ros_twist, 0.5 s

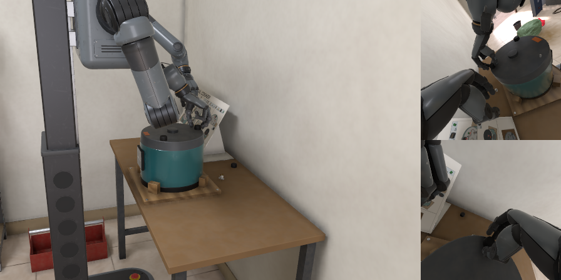R 399 75 238, 0 0 -100, 95 -30 0, 27, tips 16 25 123, 26 69 124, 6 69 125, -13 42 63. L 409 249 273, 0 0 -100, -17 99 0, 29, tips 17 -24 123, 26 -70 125, 6 -69 124, -13 -40 67. Base. Camera -116 -1300 682, 36 87 -33, 93 -37 5

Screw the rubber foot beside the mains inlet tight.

right_twist: {linear: {x: -0.005, y: -0.002, z: -0.001}, angular: {x: 0.01, y: -0.01, z: 1.84}}
right_gripper: {position: 0.027}
right_thumb: {thumb_x: 0.000, thumb_y: 0.000, thumb_z: 0.000}
right_index: {index_x: 0.000, index_y: 0.000, index_z: 0.000}
right_middle: {middle_x: 0.000, middle_y: 0.000, middle_z: 0.000}
right_ring: {ring_x: 0.000, ring_y: -0.001, ring_z: 0.004}
left_twist: {linear: {x: 0.000, y: 0.000, z: 0.000}, angular: {x: 0.00, y: 0.00, z: 0.00}}
left_gripper: {position: 0.029}
left_thumb: {thumb_x: 0.000, thumb_y: 0.000, thumb_z: 0.000}
left_index: {index_x: 0.000, index_y: 0.000, index_z: 0.000}
left_middle: {middle_x: 0.000, middle_y: 0.000, middle_z: 0.000}
left_ring: {ring_x: 0.000, ring_y: 0.000, ring_z: 0.000}
cmd_vel: {linear: {x: 0.000, y: 0.000}, angular: {z: 0.000}}
